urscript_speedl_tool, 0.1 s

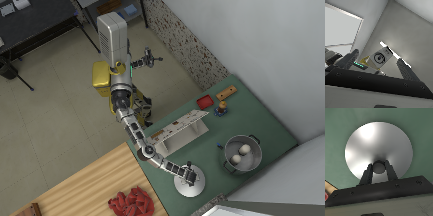R 29 1482 114, 0 100 -1, 97 0 23, 34. L -206 1159 873, 14 -88 -46, -17 -47 86, 110. Base. Camera 1525, -9 92 39, 99 10 0

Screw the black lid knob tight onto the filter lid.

speedl(in_tool([0.001, -0.004, 0.017, 0.02, 0.00, 0.46]), a=5) # right
rq_move(198) # right
speedl(in_tool([0.000, 0.000, 0.000, 0.00, 0.00, 0.00]), a=5) # left
rq_move(0) # left
set_base([0.000, 0.000, 0.00])
